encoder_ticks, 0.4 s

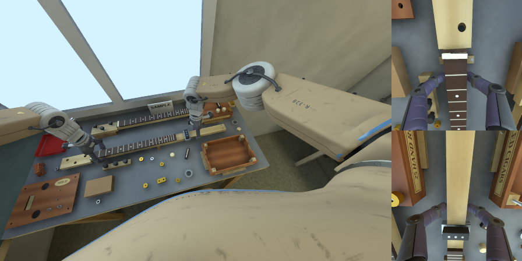R joints 78 -6 -121 45 -59 11 -33, 447 -110 31, 0 0 -100, -100 -1 0, 36, tips 0 -26 146, 0 27 146. L joints 83 32 -125 64 -51 10 -52, 443 369 30, 0 0 -100, 100 1 0, 35, tips 0 25 147, 0 -27 147. Torso joints 649. Base. Head -14 57. Camera 85 -15 645, 52 -13 -84, -25 -97 0
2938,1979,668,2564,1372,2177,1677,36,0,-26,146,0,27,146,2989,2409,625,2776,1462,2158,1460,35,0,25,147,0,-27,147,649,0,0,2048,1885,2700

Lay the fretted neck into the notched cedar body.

2946,1986,676,2582,1366,2172,1683,17,0,-4,138,0,-6,133,2997,2415,627,2788,1456,2156,1462,17,0,3,138,0,7,133,650,0,0,2048,1886,2700
